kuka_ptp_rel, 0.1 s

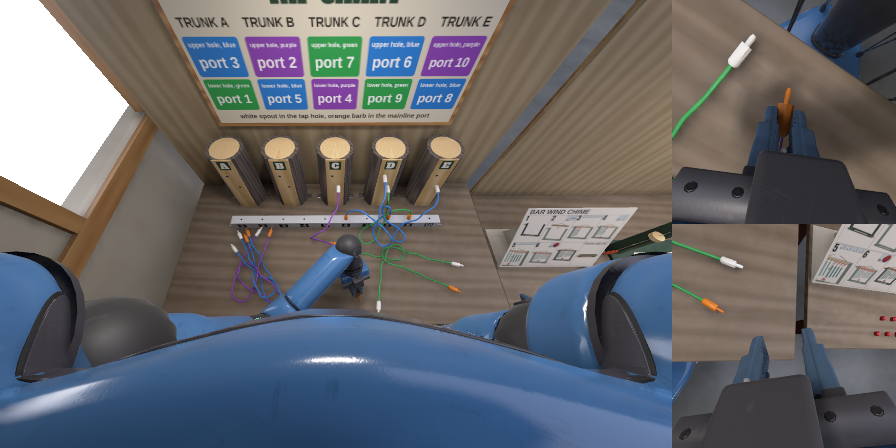R joints 87 -5 130 30 -106 -91, 208 -549 1093, 50 -22 -84, 20 -91 36, 36. L joints -44 1 96 23 -106 -109, 259 -71 930, -37 -16 -91, -38 92 0, 14. Torso joints 831. Base. Head 0 62. Camera 95 0 1738, 47 0 -88, 0 -100 0

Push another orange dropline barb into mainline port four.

R: PTP_REL {A1 -0.05, A2 0.00, A3 0.00, A4 -0.03, A5 0.01, A6 0.03}
L: PTP_REL {A1 -0.04, A2 -0.40, A3 2.61, A4 -5.67, A5 -0.25, A6 -1.12}
L: GRIP(0.2)
